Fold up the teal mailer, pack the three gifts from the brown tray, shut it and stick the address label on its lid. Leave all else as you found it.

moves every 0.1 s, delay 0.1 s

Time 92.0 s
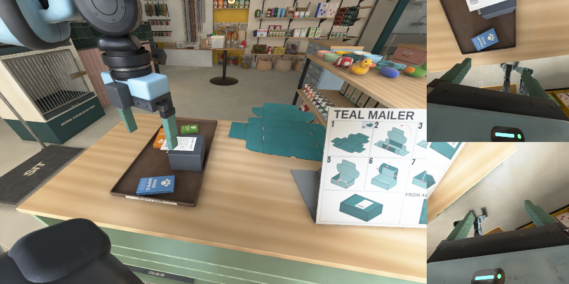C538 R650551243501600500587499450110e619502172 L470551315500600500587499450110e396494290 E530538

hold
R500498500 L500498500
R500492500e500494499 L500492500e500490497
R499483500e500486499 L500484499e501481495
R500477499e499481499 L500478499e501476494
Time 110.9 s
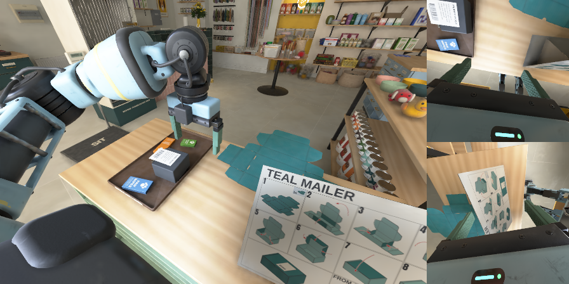C538 R602550261500600500461500408110e628521195 L490567328500600500587500450110e418534323 E530538

E449522
E419534
E402541
E406539
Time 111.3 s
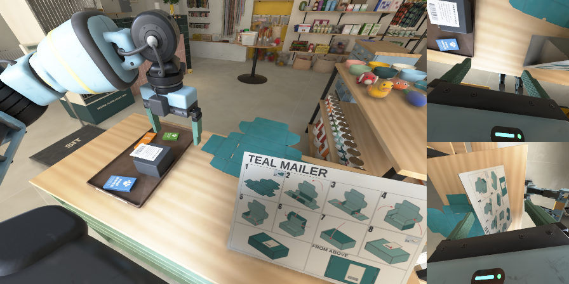C542 R594548278500600500477500403110e632519217 L473565326500600500594500466110e402533308 E520542

E431529
hold
hold
hold
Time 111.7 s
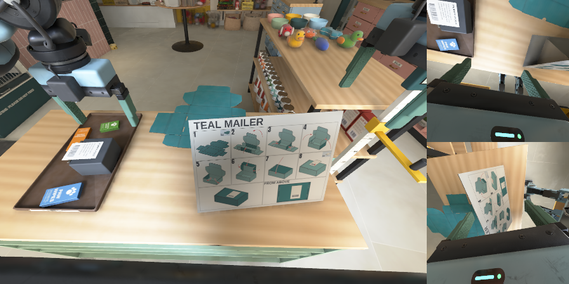C550 R571544307500600500510500401110e627516261 L441562312500600500600500498110e380529272 E501550

hold
hold
hold
R498501502499500501460
R488507510494501505460
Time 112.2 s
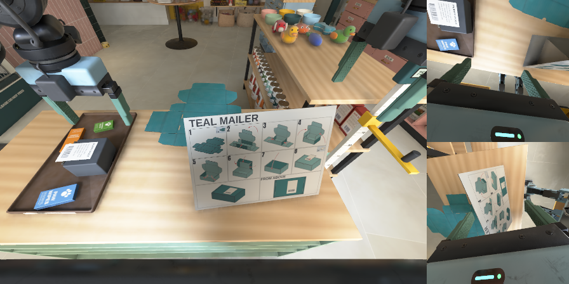C550 R570544308500600500512500401110e626516264 L440561311500600500600500500110e380529270 E500550

R477514519488503508460
R472518525485503510460
R471518525485503511471
R471517524485503511500
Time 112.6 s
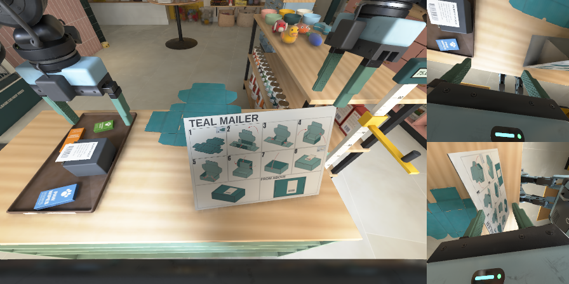C550 R559551318485597480509481402046e617520275 L440561311500600500600500500110e380529270 E500550

R472516524486504511500
R472516524486504511500
R472515525486503511500
R473514524486503510500
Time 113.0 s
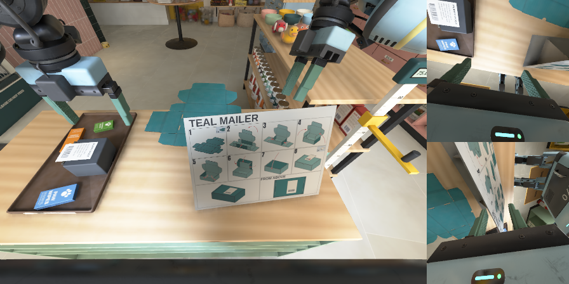C550 R548557327470588462509463407046e607525283 L440561311500600500600500500110e380529270 E500550

R476513521488503509500
R484509514492502506500
R493504506
R498501502499500501500
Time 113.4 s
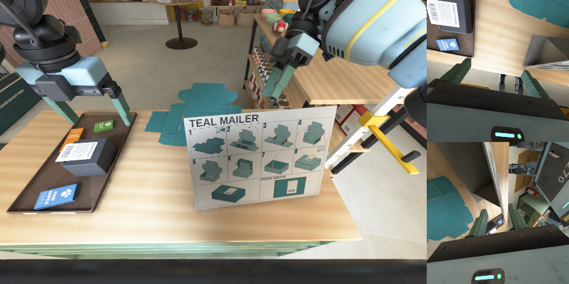C550 R539561335459577451511450414046e591531291 L440561311500600500600500500110e380529270 E500550

hold
R500500500
hold
R500501498
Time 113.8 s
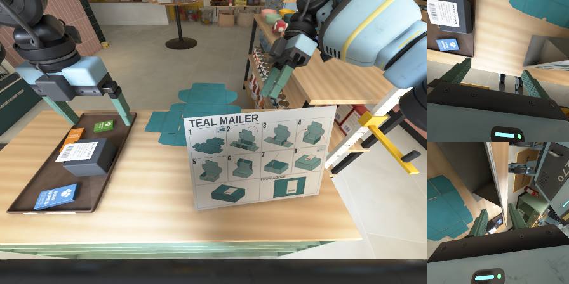C550 R539562335459576450511450414046e590532292 L440561311500600500600500500110e380529270 E500550

R502511491
R504522484500501500500e527508491
R505527482
R504526482500501500500
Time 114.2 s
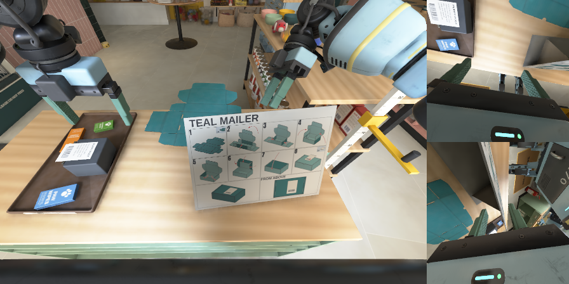C550 R540568330459576451511450414046e596534290 L440562311500600500600500500110e380529270 E500550

R503524485
R502520488
R501511493
R500504498
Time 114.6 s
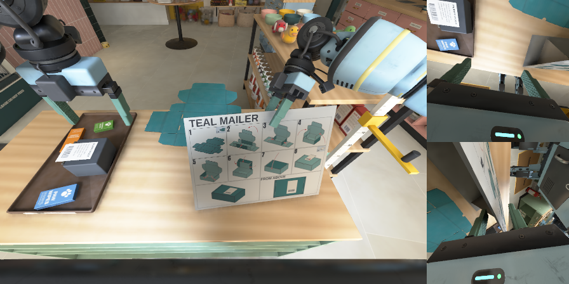C550 R541577324458576451510450414046e604539287 L440562311500600500600500500110e380529270 E500550

hold
R500500500
R500500500500500500460
R500500500500500500460
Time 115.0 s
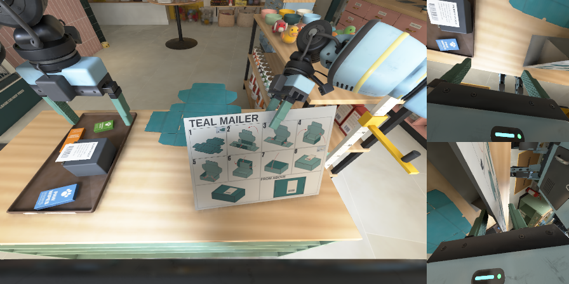C550 R541578324458576451510450414046e605539286 L440562311500600500600500500110e380529270 E500550

R500500500500500500460
R500500500500500500472
hold
hold
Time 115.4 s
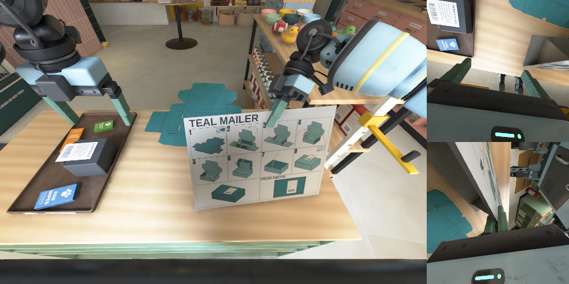C550 R541578324458577451510450414003e605539286 L440562311500600500600500500110e380529270 E500550

hold
hold
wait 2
R500495500
R500491500
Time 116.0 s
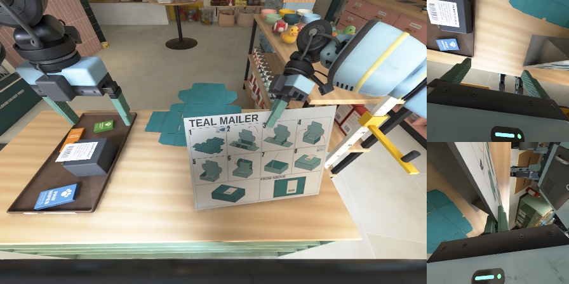C550 R541577324458577451510450414003e605539286 L440562311500600500600500500110e380529270 E500550

R500492500
hold
R500498500
hold
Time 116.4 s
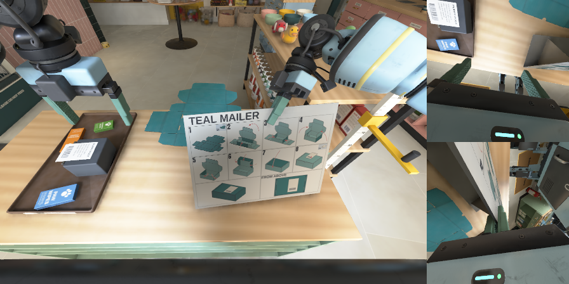C550 R541576324459577451510451414003e605538286 L440562311500600500600500500110e380529270 E500550

hold
hold
R510495508499507500500
R520491517499514500500
R524491521500517501500
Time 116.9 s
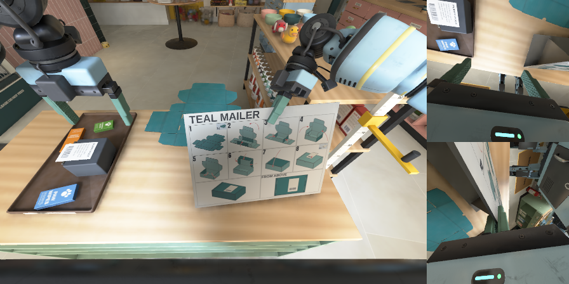C550 R544574327455577454503450413003e607538285 L440562311500600500600500500110e380529270 E500550

R522494520500517501500
R522496519499517500500
R522497519499517500500
R522498519500517500500
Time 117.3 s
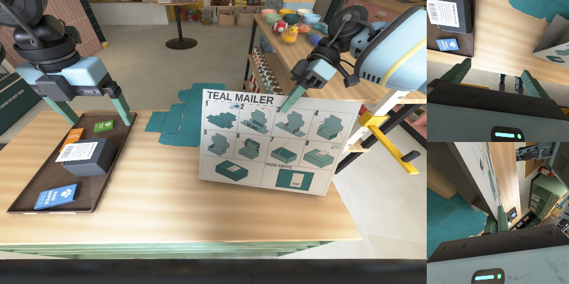C550 R553572334446576465484450415003e611537282 L440562311500600500600500500110e380529270 E500550

R522499519500517500500
R521499518499517500500
R521500517499517500500
R520500517500516500500
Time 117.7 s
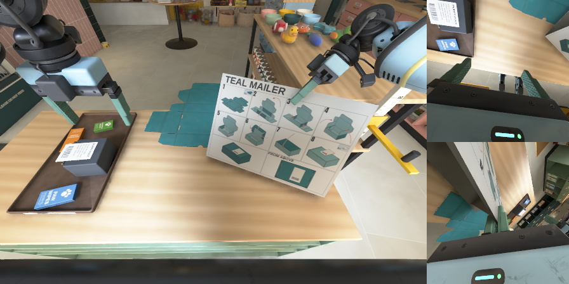C550 R562572343439577481462450422003e616537279 L440562311500600500600500500110e380529270 E500550

R520499517500516500500e508497492
R519499517500517501500e508497494
R519499517500517501500e508498493
R519500517499517500500
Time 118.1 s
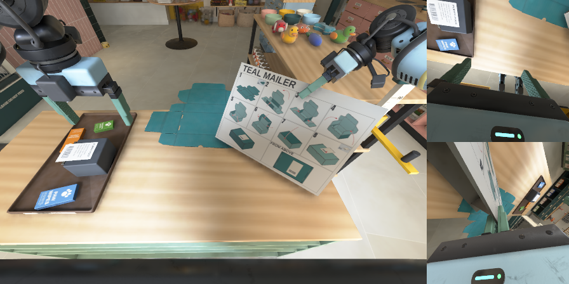C550 R571572350436577498444450434003e619537276 L440562311500600500600500500110e380529270 E500550

R519498517499517500500
R518499516500517500500
R518499516500516500500
R518499516500516501500
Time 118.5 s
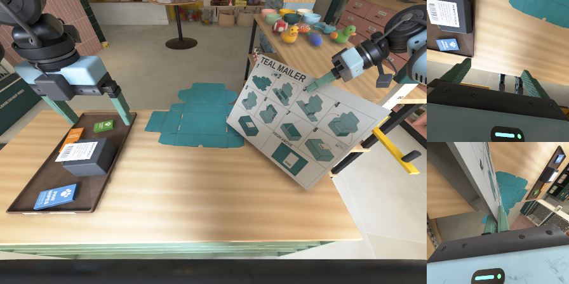C550 R579572357438577514428450451003e622536274 L440561311500600500600500500110e380529270 E500550

R517499517500517501500
R516500517500517500500
R515500516500516500500
R516503516500517501500
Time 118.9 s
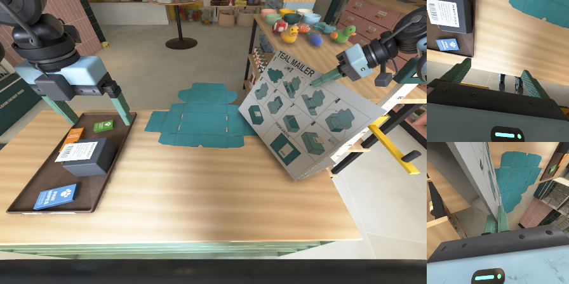C550 R587572365443577530418451471003e623536272 L440561311500600500600500500110e380529270 E500550

R516505516500517501500
R514506515499515500500
R511506513499512500500
R506504508500508501500
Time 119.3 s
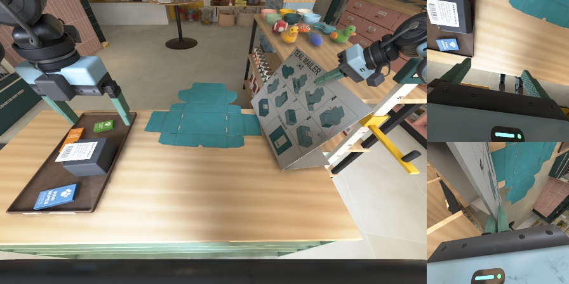C550 R594574372452577542413451493003e624536272 L440561311500600500600500500110e380529270 E500550

R503502503
hold
hold
R499499500501500500500
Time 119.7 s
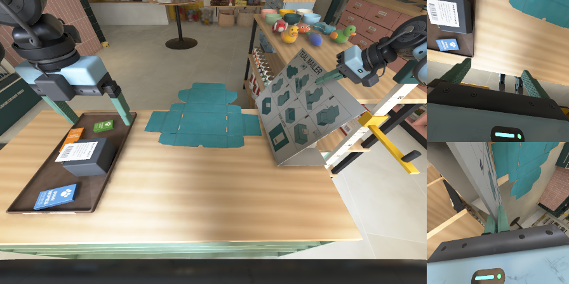C550 R596575374455577546413450499003e623536272 L440561311500600500600500500110e380529270 E500550

hold
hold
R503500501500501501500
R505502502500502501500
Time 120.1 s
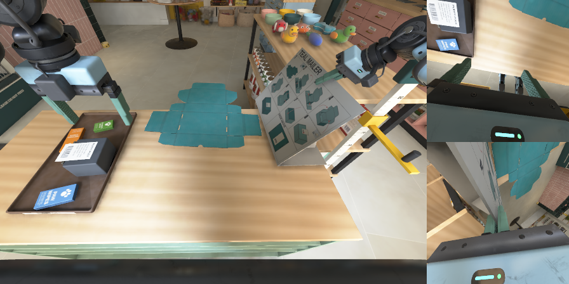C550 R596575374456577546413451499003e624536272 L440561311500600500600500500110e380529270 E500550

R504505501
R502506500501501501500
hold
hold
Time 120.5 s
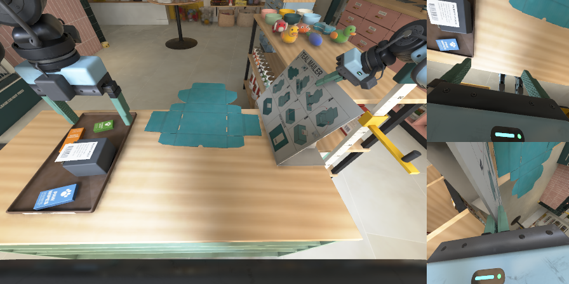C550 R597577375456576547413450500003e624537272 L440561311500600500600500500110e380529270 E500550

R500500500
hold
R500501500500500500521 L500500500500500500460
L500500500500500500460
L500500500500500500460
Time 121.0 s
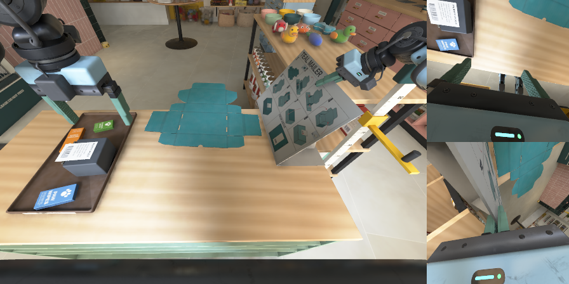C550 R597578375456576547413450500011e624537272 L440561311500600500600500500099e380529270 E500550

L500500500500500500460
L500500500500500500460
L500500500500500500460
L500500500500500500460
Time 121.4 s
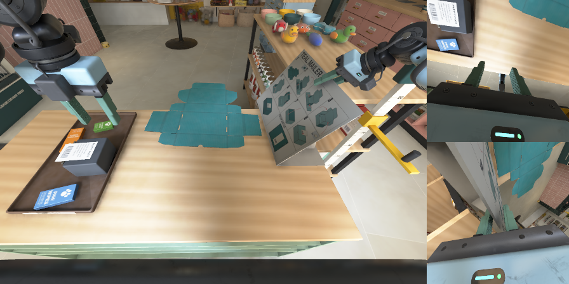C550 R597578375456576547413450500024e624537272 L440561311500600500600500500048e380529270 E500550

L500500500500500500466
hold
hold
hold
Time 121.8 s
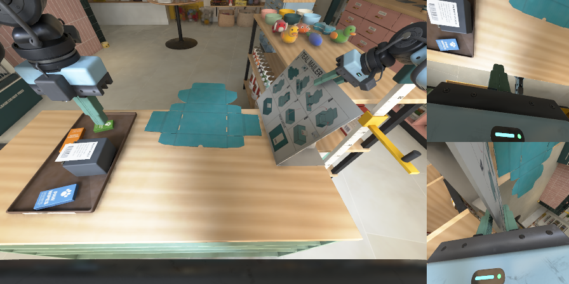C550 R597578375456576547413450500024e624538272 L440561311500600500600500500000e380529270 E500550

hold
R502496500 L501502502
R513477500 L505512512502500499500
R521457500500499499500 L509523523503500498500
R504457499502491494500 L511528528504500497500
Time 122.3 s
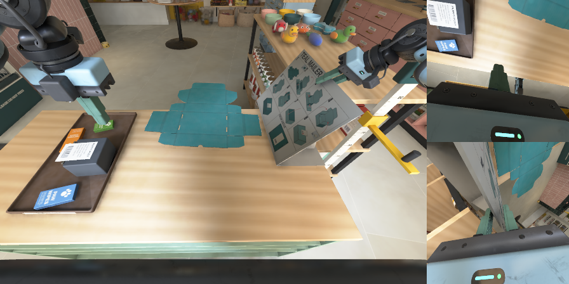C550 R600574375456576547413450500024e624536272 L441563313501600501600499500000e380530271 E500550

R477470498505482489500 L511529529505500497500
R454485497507476486500e486484509 L511529529505499497500
R443498497507474484500 L511529529504499497500
R439507496507473483500 L512528529504500497500
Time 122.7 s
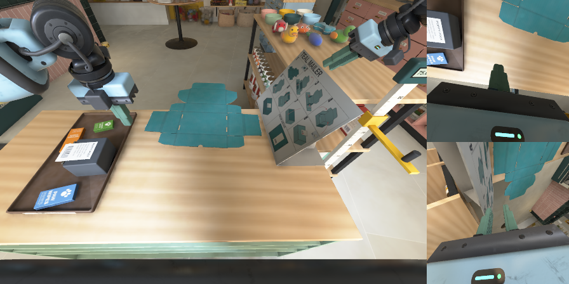C550 R593560374457580542410463477024e620529275 L445576325504600507600496501000e384536276 E500550

R440514496507473484500 L512529529505500497500
R446525497507476486500 L512528529505500497500
R451538497506479487500 L512528529505500497500
R456544498506480489500 L512528529505500497500
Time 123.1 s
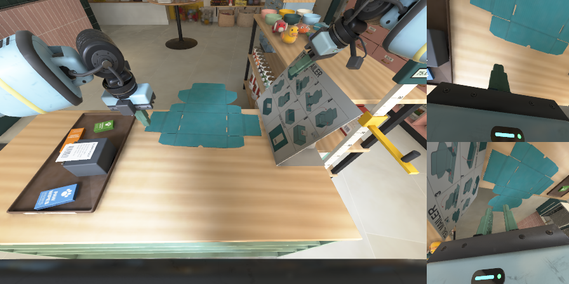C550 R567567373462586535420489440024e612528281 L450589338508599513600491501000e390542280 E500550

R457546498505481490500 L512528529505499497500e514512509
R458547497505482489500 L512528529505499497500e515511509
R458547497505482489500 L511528529505500497500
R458546498506481489500 L512528529505500496500
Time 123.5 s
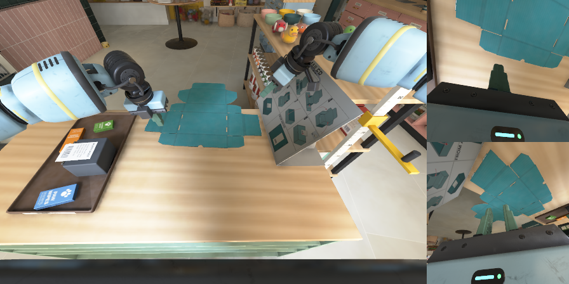C550 R546589372468590531444509418024e599536289 L456603352513597520599487501000e398549286 E500550

R459547498506481489500e466515514 L512528529505499497500
R459547498505482489500 L512528529504499497500
R459546498505482489500 L511527529504500497500
R460544498505482490500 L511527528505500497500
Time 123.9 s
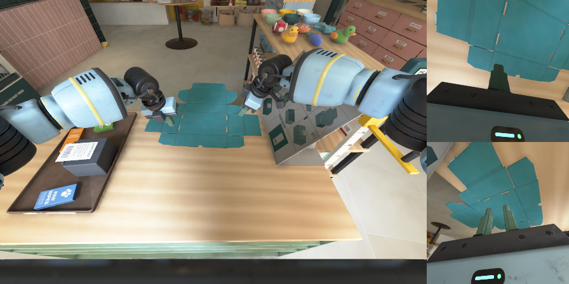C550 R528609371475592530472522407024e583545294 L461615365517595526598482501000e408557289 E500550

R464539499505484491500 L510523525505500497500
R477525499504490494500 L507515516
R490511500502496497500 L503506508
R498503500 L501501503501499500500
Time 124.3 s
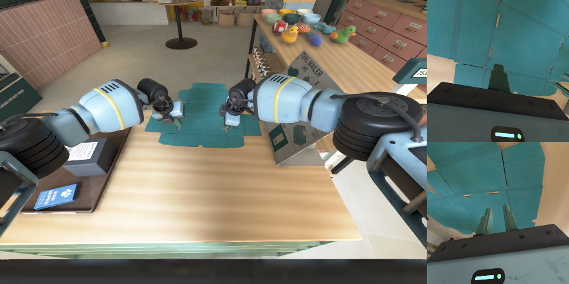C550 R515623371479593530493530405024e572551295 L464624373520593530598479500000e416561291 E500550

hold
R500500500500500500500
hold
R501502500500500500476 L500502500
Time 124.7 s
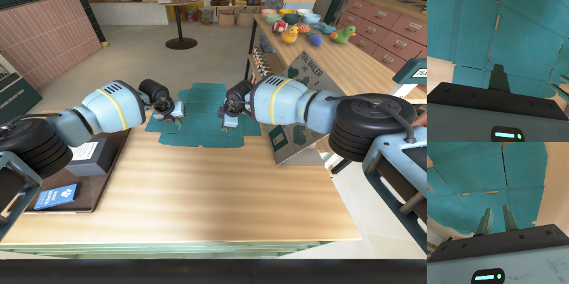C550 R515624371480593531494530405024e571551296 L464624374519593531598480501000e416561291 E500550

R501514501 L500514500
R502527501 L499526500
R501526501 L499526501
R501517501 L499517501
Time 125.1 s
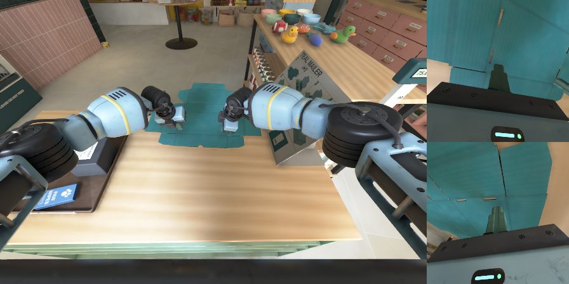C550 R515633371480593531494530405000e568557295 L464633374519593531598480501000e418565291 E500550

R500508500 L500508500
hold
hold
R499504485499500500500 L497505484499501500500
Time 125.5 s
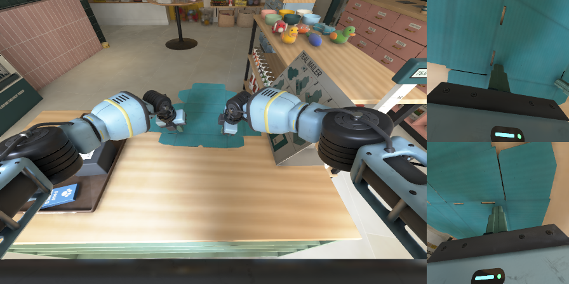C550 R515633372480593531494531405000e568558295 L464634375519593532598479501000e419566291 E500550

R497503471498500500500 L496505468498501500500
R496504461497499500500 L495507459497500500500
R497505460497499500500 L496507458497500499500
R498505460e519488499 L497507459497500499500
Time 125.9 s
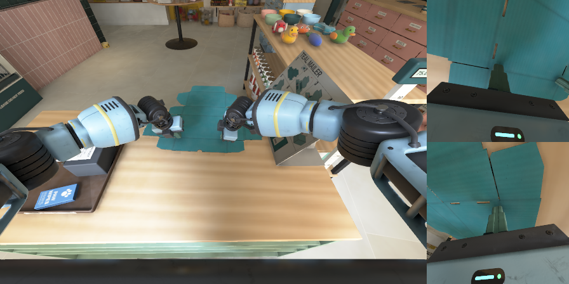C550 R514633360480593530494530405000e575554295 L462634363520593531598479500000e408565287 E500550

R499505461497500500500 L498506459496500500500
R499505460496499500500 L498506458496501500500
R500504461 L499507458496501500500
R501505461497500500500 L499507457496500500500
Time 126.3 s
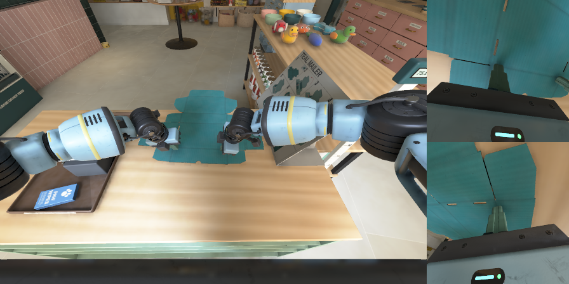C550 R513633345479594528495528404000e583549294 L461634346520594529598479500000e397565281 E500550

R501505460496500500500 L500507457496500500500
R502504460 L501506458496501500500
R502505460497499499500e508495498 L501506457496501500500
R502505461497499499500 L501506458
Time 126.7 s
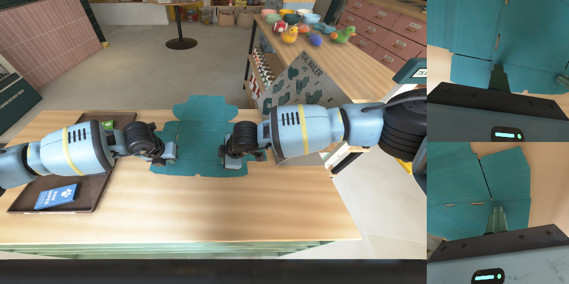C550 R514633327480595525496525403000e590546293 L462634327520595526598479500000e387566274 E500550

R503504461497500500500 L502506458497500500500
R504505461497500500500 L503506458496500500500e491501491
R505505462497500500500 L504506458496500500500
R505504463497500500500 L504506460496500500500
